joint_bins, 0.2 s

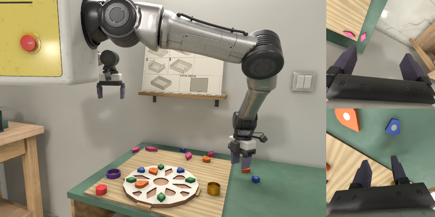R joints -10 81 -35 83 85 -45 -123, 278 -643 926, 0 0 -100, -86 -51 0, 44. L joints 73 7 -82 97 74 -98 88, 442 -76 1166, 0 0 -100, 0 100 0, 94. Torso joints 550. Base. Camera -552 -378 1290, 98 6 -18, 6 -100 1

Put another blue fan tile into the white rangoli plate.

136 115 131 95 139 121 93 118 128 128 128 128 128 128 128 255 128 128 128 128
